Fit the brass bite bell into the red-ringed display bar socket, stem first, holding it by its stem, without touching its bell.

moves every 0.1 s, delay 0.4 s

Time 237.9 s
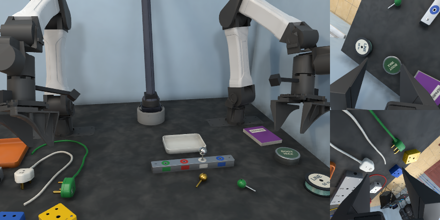C522 R429582397508589454581468452075 L582584418489592462451528582075

hold
L496500498499503499500
L490499496499509497493
L483499493498517494500
L478499490496524492496
L476499488495527490500
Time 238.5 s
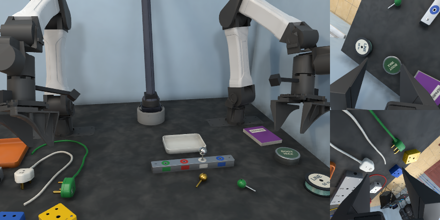C522 R429582397508589454581468452075 L581584418489592462452529583075

L476498487494528489495
L476498487494528489500
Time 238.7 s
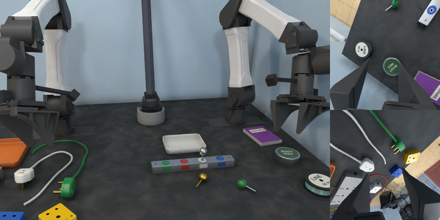C522 R429582397508589454581468452075 L579584417488592462458530586068

L476499488493529489496
L478500489493528488500
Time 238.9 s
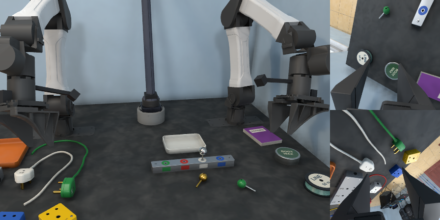C522 R429582397508589454581468452075 L573584415486591462480536591064

L478501489493528488495
L479500488493528488500
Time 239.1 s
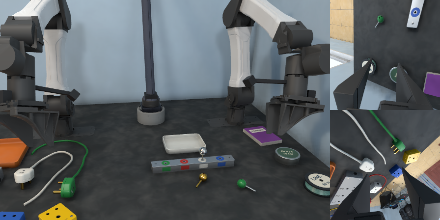C522 R429582397508589454581468452075 L568583413485591461501540592059

L479500488493529488495
L479500489492528489500
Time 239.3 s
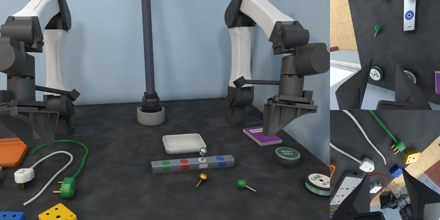C522 R429582397508589454581468452075 L564583412484590460517543589055

L478501489492528489496
L479502489492527488500
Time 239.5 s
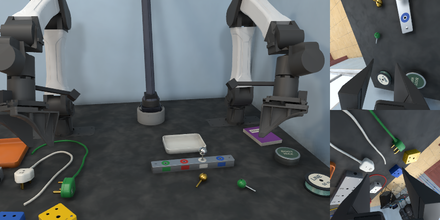C522 R429582397508589454581468452075 L560584410483590459537544582050

L479502488492528488495
L478502489491528488500
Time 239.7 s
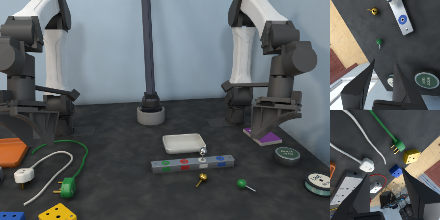C522 R429582397508589454581468452075 L556584408482589458555545570045

L478503489491527488496
L478503489491527488500
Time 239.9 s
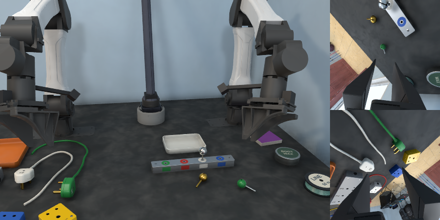C522 R429582397508589454581468452075 L550584406480588457574543552041

L478504488492528488497
L478505488492528488500
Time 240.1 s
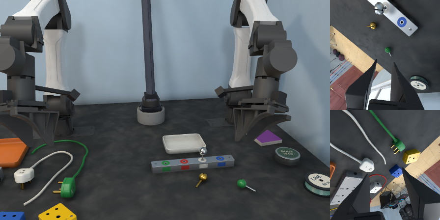C522 R429582397508589454581468452075 L546585404478587456586539534036

L477506488491528488500
L477507488491527488500
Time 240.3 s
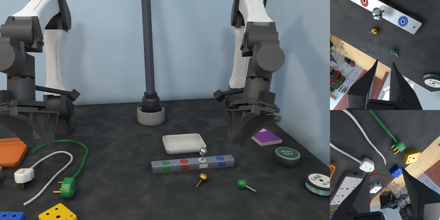C522 R429582397508589454581468452075 L542585402477586455593533515032

L476508488491527488500
L476510488492526489500
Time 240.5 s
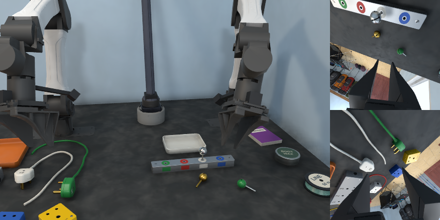C522 R429582397508589454581468452075 L537586400475586455597526495029

L477512489494524490500
L480514490496518492500
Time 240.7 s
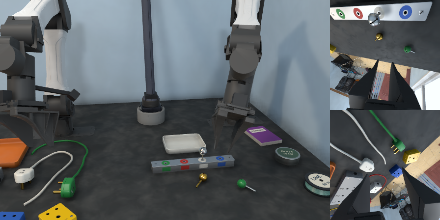C522 R429582397508589454581468452075 L533588399473585455595517476029

L482515491499511495500
L487511493501506497500
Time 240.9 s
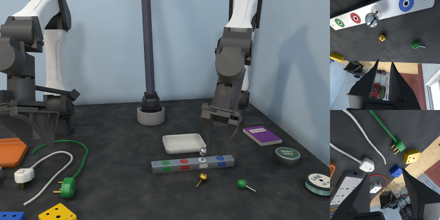C522 R429582397508589454581468452075 L528590397472585456590508458029

hold
L498501498
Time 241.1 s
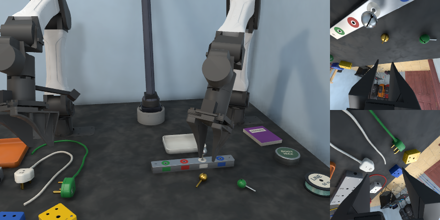C522 R429582397508589454581468452075 L524593395470585457584502446029

L500501499
hold
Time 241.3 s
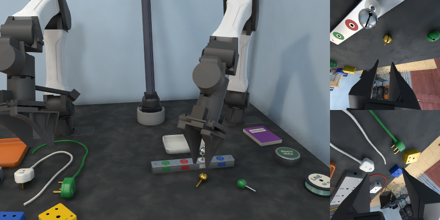C522 R429582397508589454581468452075 L522595394470586459582501443029

L501510502500500499500
L503525507501500498500
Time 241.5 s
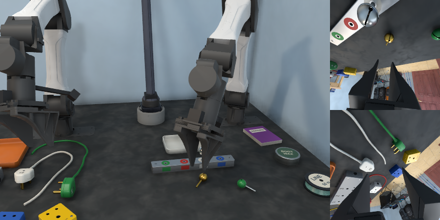C522 R429582397508589454581468452075 L521595394470587460581501442029

L504533509502501498500
L502530507
L500518502
L500508500
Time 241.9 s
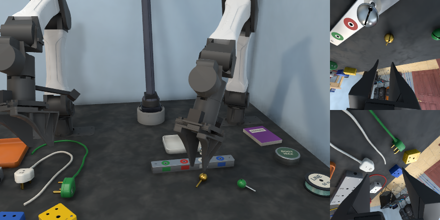C522 R429582397508589454581468452075 L521597394470586459581501442029

hold
L500503501
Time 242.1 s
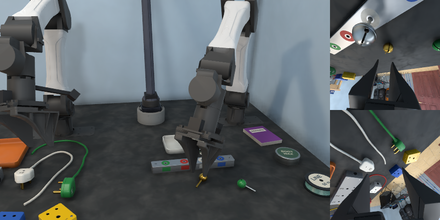C522 R429582397508589454581468452075 L522604396471588461581501441029

hold
hold
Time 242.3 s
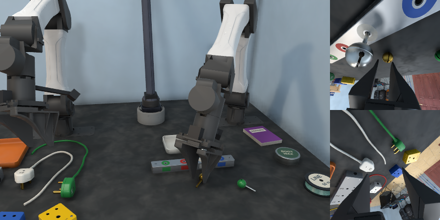C522 R429582397508589454581468452075 L522606396471588461581501441029

L499503500
hold
L500502499
hold
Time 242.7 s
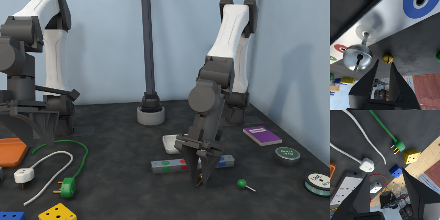C522 R429582397508589454581468452075 L522607396471587461581501441029

hold
L498501498
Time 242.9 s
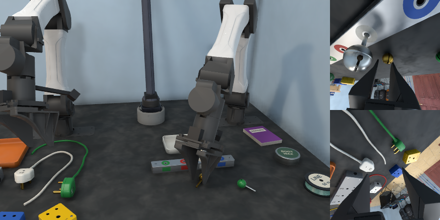C522 R429582397508589454581468452075 L522607396471588461581501441029

hold
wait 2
L500500498500500500471
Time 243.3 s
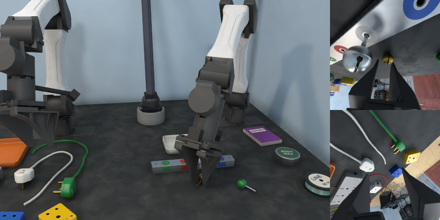C522 R429582397508589454581468452075 L522607396471588461581501441029

L501500499
hold
L500500500500500499500
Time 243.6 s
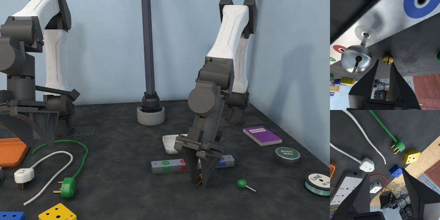C522 R429582397508589454581468452075 L522607396471588461581501441029

hold
hold
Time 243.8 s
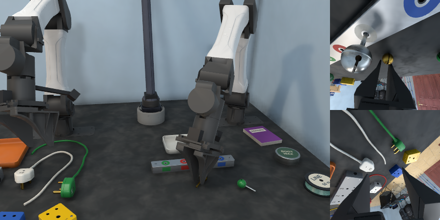C522 R429582397508589454581468452075 L522607395471588461581501442007

hold
hold
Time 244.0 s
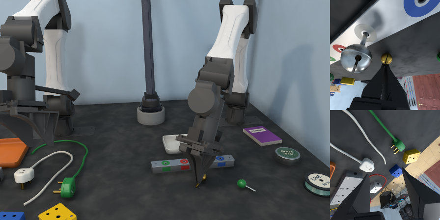C522 R429582397508589454581468452075 L522607396472588461581500442003

L499490501498502498500
L498480503496504496500
L496473506495510489500
L494471509496515482500
L493475510497518478500
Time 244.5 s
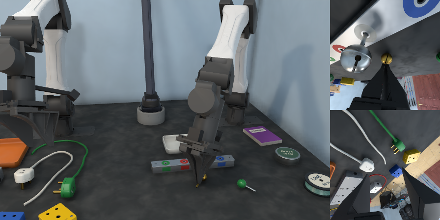C522 R429582397508589454581468452075 L522606396472588461581499441003

L494480511499518477500
L495487511501518477500
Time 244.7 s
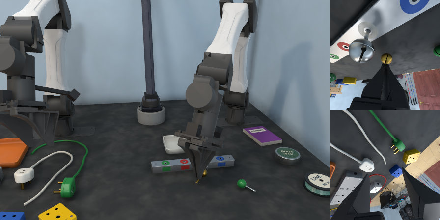C522 R429582397508589454581468452075 L522602397475588460577493437003

L495491512503518476500
L495494512504518476500
